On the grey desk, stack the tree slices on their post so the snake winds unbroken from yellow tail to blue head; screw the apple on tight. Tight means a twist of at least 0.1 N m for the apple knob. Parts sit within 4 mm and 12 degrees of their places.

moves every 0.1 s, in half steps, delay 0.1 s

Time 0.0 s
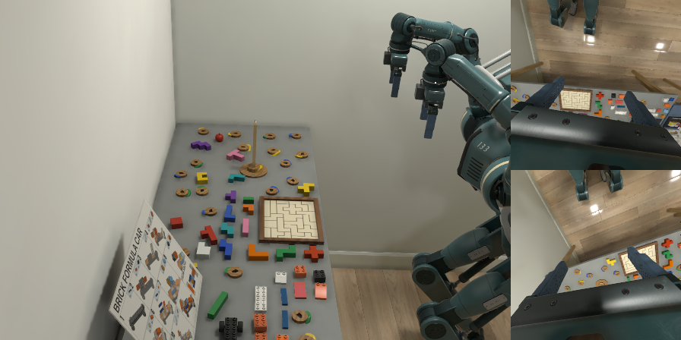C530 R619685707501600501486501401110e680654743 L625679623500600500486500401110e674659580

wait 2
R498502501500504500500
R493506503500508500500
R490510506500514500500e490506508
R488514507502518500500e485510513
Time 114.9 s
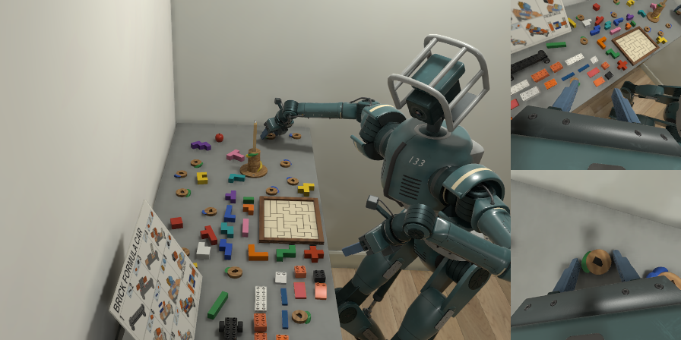C530 R522783810465579551582499557056e612729760 L568722543451571550572500569062e664710504

hold
hold
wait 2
R497480495498494500490
R494458488498486500500
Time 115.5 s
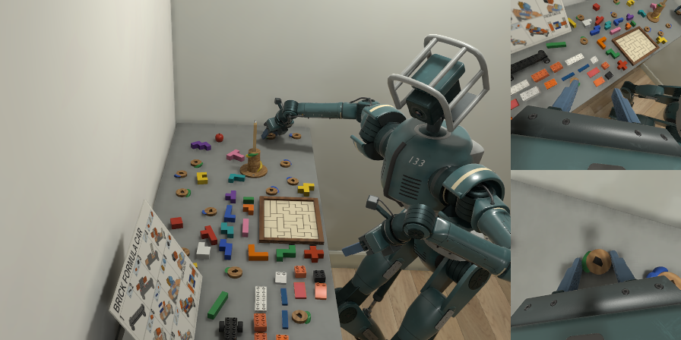C530 R522782810465579551582499558051e612729760 L568722543451571550572500569062e664710504

R492440473500478500500
R487434460500470500500e523490499
R483438449500464500500
R482446445500462500500
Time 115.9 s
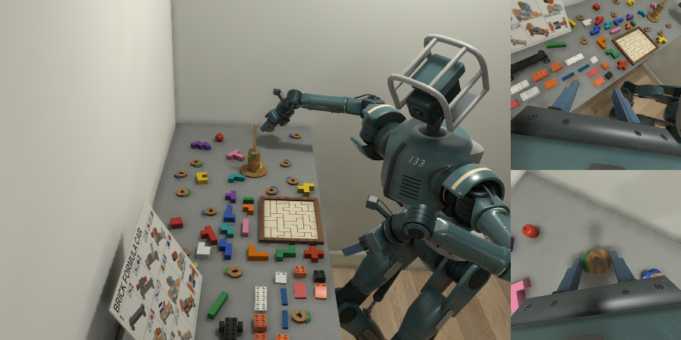C530 R519769803456579543569499572051e616726760 L568722543451571550572500569062e664710504

R484452443500464500500
R487456442500466500500
R487458440500464500500e509502498
R488460438500464500500
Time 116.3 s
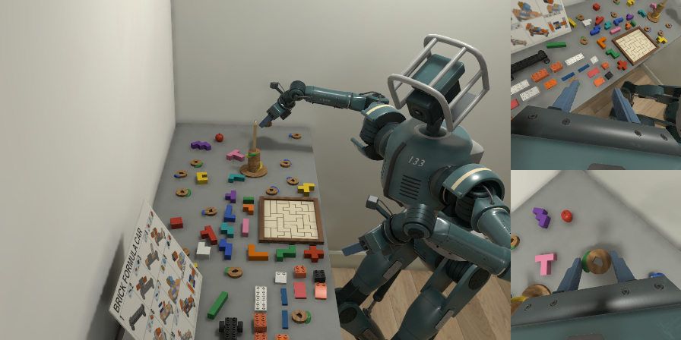C530 R516759790447579529547499588051e619724760 L568722543451571550572500569062e664710504

R490460438500464502500
R493462441500464500500
R496462439498464500500
R496462437498464500500
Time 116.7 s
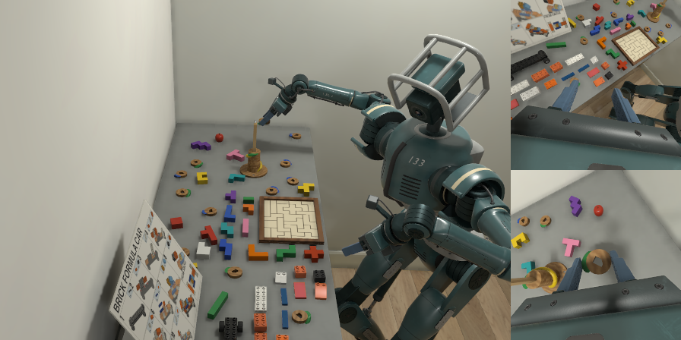C530 R514750777441579514521499598051e620723760 L568722543451571550572500569062e664710504

R498462438500464500500e494504501
R499462442500464500500e487506501
R501462443500464500500
R504462446500466500500
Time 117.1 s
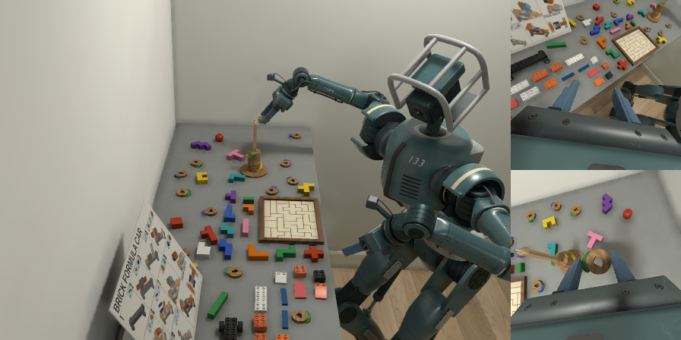C530 R514742764439579497494500600051e618723760 L568722543451571550572500569062e664710504

R506462446498464500500
R508464448498464500500
R507466452500464500500e477500503
R506468456500464500500e477502503
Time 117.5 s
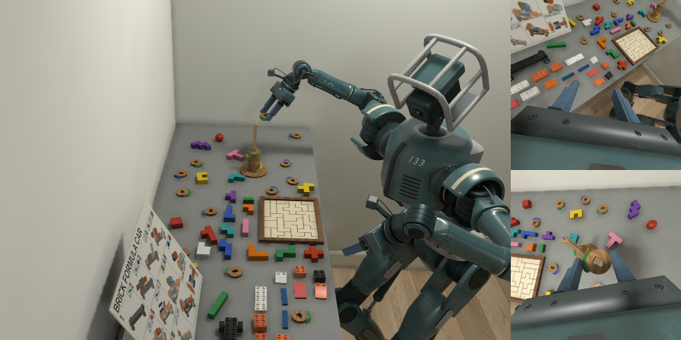C530 R515734752443579480467500594051e615722761 L568722543451571550572500569062e664710504

R505470462500464502500e475500502
R501476467500466500500
R498484475498472500500
R495492485498480500500
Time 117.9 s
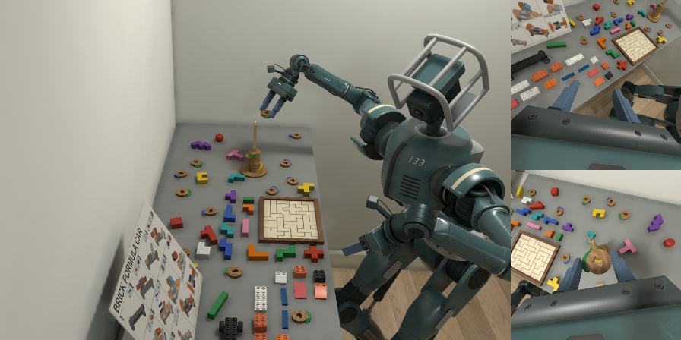C530 R516728744450579466444500583051e610722761 L568722543451571550572500569062e664710504

hold
hold
hold
R483502486502500500504
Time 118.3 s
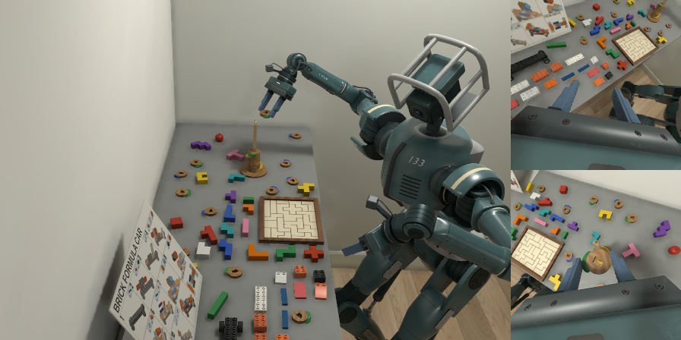C530 R515727743452579462438501579051e607721762 L568722543451571550572500569062e664710504

R465502473
R460502468
R465504473
R477510482
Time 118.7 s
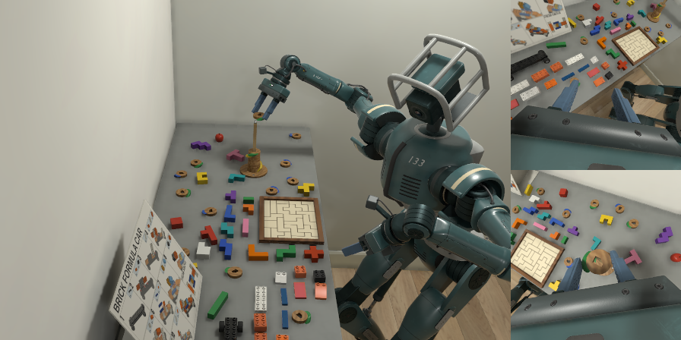C530 R509728737452579462438500579051e602719762 L568722543451571550572500569062e664710504

R490518491
R497522497e504512499
R500522500
R500522500
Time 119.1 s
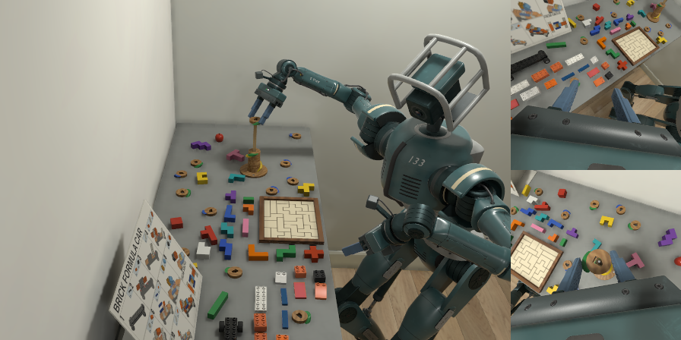C530 R506732736452579462438500579051e601719762 L568722543451571550572500569062e664710504

R500524500
R500528500
R500536500
R500552500
